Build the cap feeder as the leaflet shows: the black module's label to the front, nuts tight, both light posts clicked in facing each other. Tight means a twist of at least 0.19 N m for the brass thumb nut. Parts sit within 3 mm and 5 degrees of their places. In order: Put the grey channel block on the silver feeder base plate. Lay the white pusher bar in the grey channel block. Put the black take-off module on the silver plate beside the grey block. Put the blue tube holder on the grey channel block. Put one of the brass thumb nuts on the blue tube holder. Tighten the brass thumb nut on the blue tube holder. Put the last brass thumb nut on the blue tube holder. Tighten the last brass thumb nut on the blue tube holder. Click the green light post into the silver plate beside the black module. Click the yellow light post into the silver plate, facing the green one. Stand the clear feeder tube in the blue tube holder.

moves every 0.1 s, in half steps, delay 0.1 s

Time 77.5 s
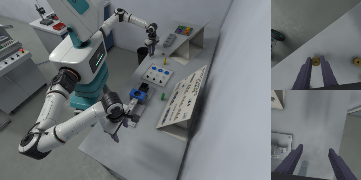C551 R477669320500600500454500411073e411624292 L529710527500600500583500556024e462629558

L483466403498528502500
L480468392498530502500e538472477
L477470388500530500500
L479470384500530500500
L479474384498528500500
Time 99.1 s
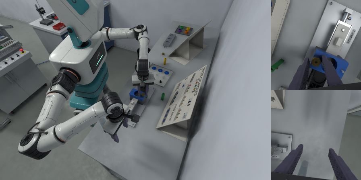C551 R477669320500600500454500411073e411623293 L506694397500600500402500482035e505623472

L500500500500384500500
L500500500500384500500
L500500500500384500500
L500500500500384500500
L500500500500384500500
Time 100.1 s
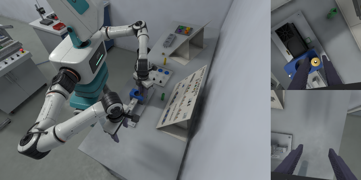C551 R477669320500600500454500411073e411623293 L506694397500600500572500431035e504616472

L500500500500450500500
L500500500500482500500
L500500500500508500500
L500500500500530500500
L500500500500550500500
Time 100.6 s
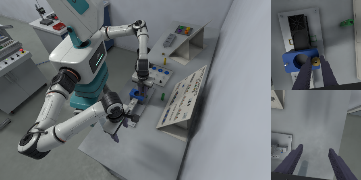C551 R477669320500600500454500411073e411623293 L506694397500600500588500452023e504615471

L500500500500578500500
L500500500500602500500
L500500500500614500500
L500500500500616500500
L500500500500616500500
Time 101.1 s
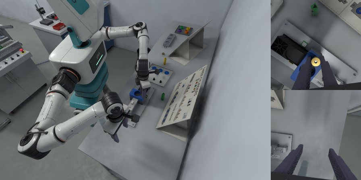C551 R477669320500600500454500411073e411623293 L506694397500600500520500402023e504618472

L500500500500616500500
L500500500500616500500
L500500500498616500500
L500500500498616500500
L500500498498616500500
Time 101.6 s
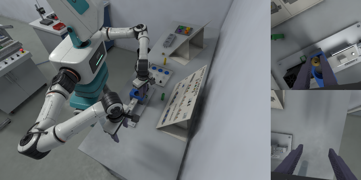C551 R477669320500600500454500411073e411623293 L506695397500600500422500438023e505622472

L500500498498616500500
L500500498498616500500
L500500498500616500500e500502500
L500500498500616500500
L500500498500616500500
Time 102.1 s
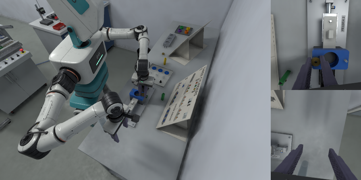C551 R477669320500600500454500411073e411623293 L506695397500600500409500542023e505624472

L500500498500616500500
L500500498500616500500
L500500500500616500500
L500500500500616500500
L500500500500616500500
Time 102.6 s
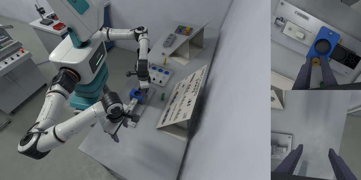C551 R477669320500600500454500411073e411623293 L506695397500600500497500600023e506626472

L500500498500616500500
L500500498500616500500
L500500500500616500500
L500500500500610500500
L500500500500584500500
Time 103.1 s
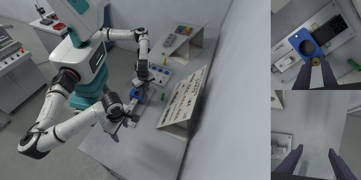C551 R477669320500600500454500411073e411623293 L506695397500600500582500558023e506627472

L500500500500552500500
L500500500500526500500
hold
hold
L500500500500492500515
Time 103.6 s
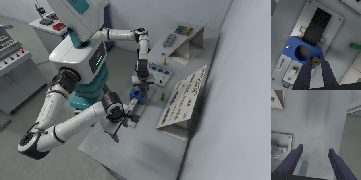C551 R477669320500600500454500411073e411623293 L506695397500600500599500516023e506628472

L500500500500484500512
L500500500500468500500
L500500500500450500500
L500500500500422500500
L500500500500396500500
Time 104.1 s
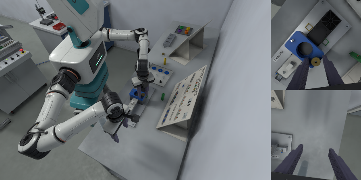C551 R477669320500600500454500411073e411623293 L506695397500600500589500546035e506628472

L500500500500386500500e500490498
L500500500500384502500
L500500500498382500500
L500502500500382500500
L500500500500384500500
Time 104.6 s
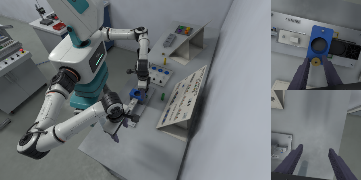C551 R477669320500600500454500411073e410623293 L506695397500600500500500600035e506626472

L500500500500384500500
L500500500500384500500e498488500
R500500500 L500500500500384500500
L500498500500382500500
L500498500498382500500
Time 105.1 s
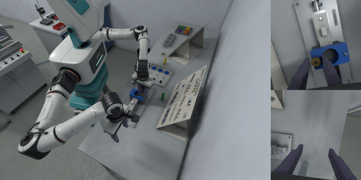C551 R477669320500600500454500411073e411623293 L506695397500600500416500555035e505624472

L500500500498384500500
L500500500500384500500
L500500500500384500500
L500500500500384500500
L500500500500382500500
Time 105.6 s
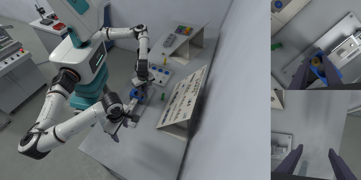C551 R477669320500600500454500411073e411623293 L506695397500600500420500440035e505622472

L500500500500382500500
L500500500500384500500e498484498
L500500500500384500500
L500500500500384500500
L500500500500384502500
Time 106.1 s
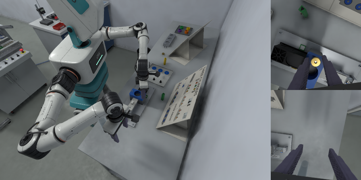C551 R477669320500600500454500411073e410623293 L506695397500600500518500402035e505619472

L500500500500384502500
L500500500500388500465
L500500500500416500500
L500500500500448500500
L500500500500474500500
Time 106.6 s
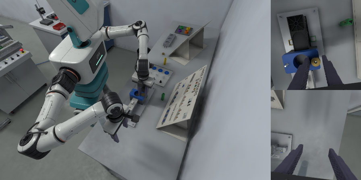C551 R477669320500600500454500411073e410623293 L506695397500600500590500457035e504616472

hold
hold
hold
hold
L500500498500508500500
L500500498500516500500
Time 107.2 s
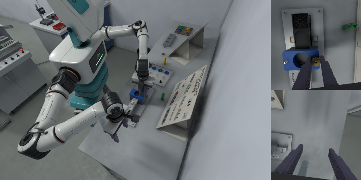C551 R477669320500600500454500411073e410623293 L506695397500600500593500463023e504615472

L500500498500530500500
L500500498500548500500
L500500500500578500500
L500500500500602500500
L500500500500612500500
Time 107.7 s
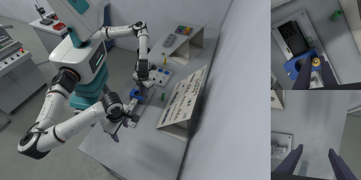C551 R477669320500600500454500411073e410623293 L506695397500600500571500430023e504617472

L500500498500614500500
L500500498500614500500
L500500498500614500500
L500500500500614500500
L500500500498614500500
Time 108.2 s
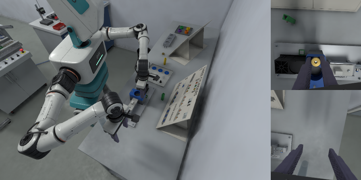C551 R477669320500600500454500411073e410623293 L506695397500600500462500408023e505621472

L500500500498614500500
L500498500500614500500
L500498500500614500500e500502500
L500498500498614500500
L500498500500614500500
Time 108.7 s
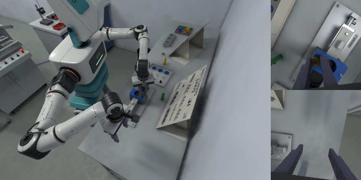C551 R477669320500600500454500411073e410623293 L506695397500600500402500480023e505623472

L500498500500614500500
L500498500500614500500
L500498500500614500500
L500498500500616500500
L500500500500616500500
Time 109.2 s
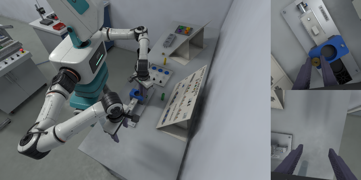C551 R477669320500600500454500411073e410623293 L506695397500600500444500583024e506625472

L500500500500616500500
L500500500500616500500
L500500500500616500500
L500500500500616500500
L500500500500616500500
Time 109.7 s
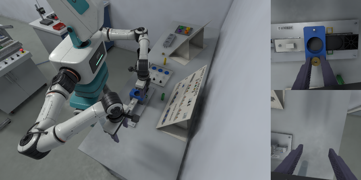C551 R477669320500600500454500411073e410623293 L506695397500600500547500588025e506627472

L500500500500610500500
L500500500500582500500
L500500500500548500500
L500500500500526498500
L500500500500514498500
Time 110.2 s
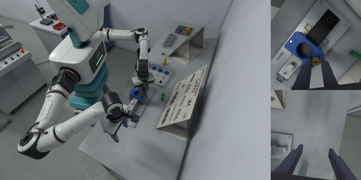C551 R477669320500600500454500411073e410623293 L506695397500600500594500534024e506628472

L500500500500506500500
hold
hold
L500500500500500500514
L500500500500500500513
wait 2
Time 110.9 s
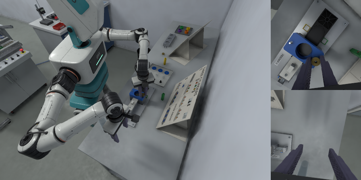C551 R477669320500600500454500411073e410623293 L506695397500600500595500530032e506628472

hold
hold
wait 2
L500474500
L500450502500496500509
L505456513500466500500
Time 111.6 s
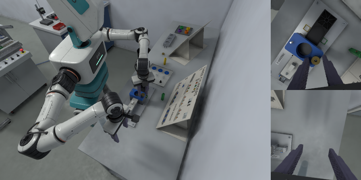C551 R477669320500600500454500411073e410623293 L506691397500600500595500531037e506627472

L511474530500434500500e503478530
L515484550500420502500e504482548
L521486567500414502500
L523488577500412500500
L526490582500412500500
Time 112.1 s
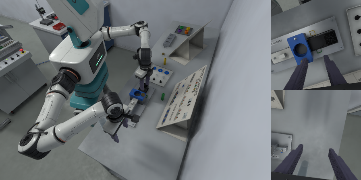C551 R477669320500600500454500411073e410623293 L510684410500600500556500583046e506621483

L530492588500412502500
L530494590500412502500
L530496592502412502500
L531498594502414502500e478492578
L533500593500414500500
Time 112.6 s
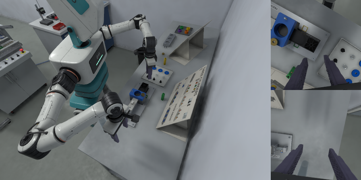C551 R477669320500600500454500411073e410623293 L518682434500600500476500597046e504620506

L533502593500412500500
L533504593502412502500
L533506593502412502500
L535508593502412500500
L533508593502414500500
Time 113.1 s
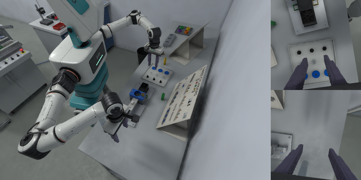C551 R477669320500600500454500411073e410623293 L528683460500600499411500546046e496621526

L532510591500414500500e466504549
L534512589500412500500e465502545
L534514589502412500500
L533516587502414500500
L533518585500414500500
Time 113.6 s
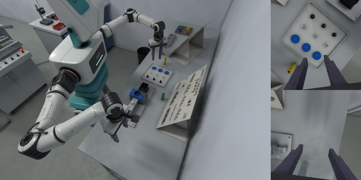C551 R477669320500600500454500411073e410623293 L537687485500600500406500465046e487623539

L533518585500414500500
L533520583502412500500
L532522579502412500500
L531524577502414500500e492500508
L531524577502414500500
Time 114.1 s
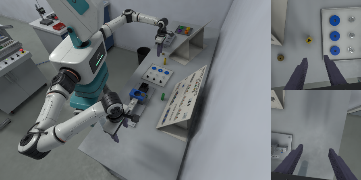C551 R477669320500600500454500411073e411623293 L546692507499600500463499407046e481627545

L532524573500414498500
L530528569500412500500
L529530565502412500500
L527532560502414500500
L527532556502414500500
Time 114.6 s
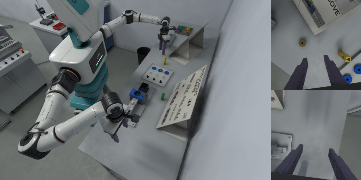C551 R477669320500600500454500411073e410623293 L554700527499600499545500410046e481628545

L524534552502414500500
L520534543502416500500
L516532533502422498500
L511526520502438498500
L504518509502456500500
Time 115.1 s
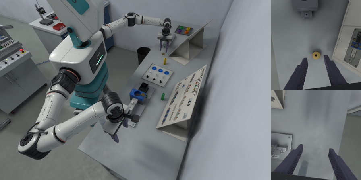C551 R477669320500600500454500411073e410623293 L559708538500600499593500462046e484632542

L503508503500478500500
L500502502500494500500
hold
hold
L500514500
L502528498
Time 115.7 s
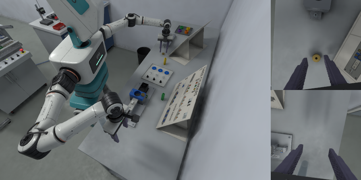C551 R477669320500600500454500411073e411623293 L559711539500600500598500482046e485633541

L502534498
L502528500
L500516500
hold
hold
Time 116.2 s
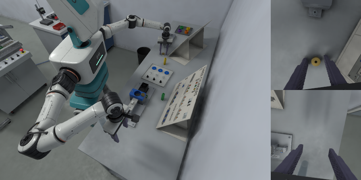C551 R477669320500600500454500411073e411623293 L560718539500600500598500482046e486636540

L500500500500500500460
L500500500500500500460
L500500500500500500460
Le500494500
L500500500500500500469
hold
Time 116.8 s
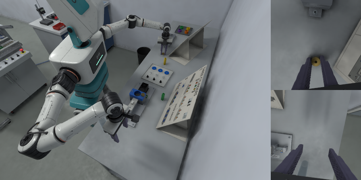C551 R477669320500600500454500411073e411623293 L560718539500600500598500482024e486635540

L500498500
L500488500
L500474500
L500470500
L500474500
